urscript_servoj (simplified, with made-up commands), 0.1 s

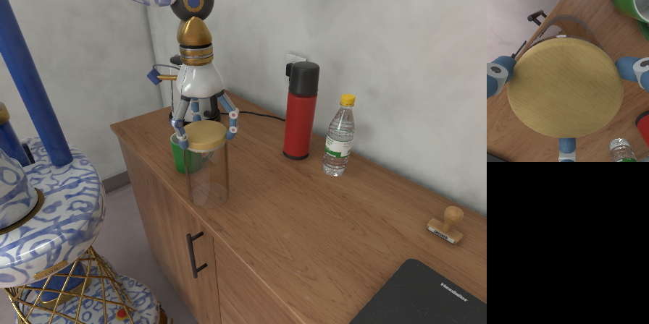R joints -51 18 12 93 -4 70 -37, 280 396 984, 0 0 -100, -20 98 0, 93, tips 0 -56 147, 47 26 147, -47 26 147. Torso joints 443. Camera 765 104 1305, -63 52 -58, 64 77 -1
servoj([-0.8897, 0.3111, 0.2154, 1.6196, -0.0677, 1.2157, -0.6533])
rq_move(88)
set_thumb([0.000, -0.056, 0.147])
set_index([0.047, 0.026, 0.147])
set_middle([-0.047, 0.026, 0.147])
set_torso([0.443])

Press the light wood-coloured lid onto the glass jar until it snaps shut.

servoj([-0.8894, 0.3153, 0.2156, 1.6305, -0.0690, 1.2005, -0.6524])
rq_move(115)
set_thumb([0.000, -0.039, 0.145])
set_index([0.018, 0.012, 0.141])
set_middle([-0.018, 0.012, 0.141])
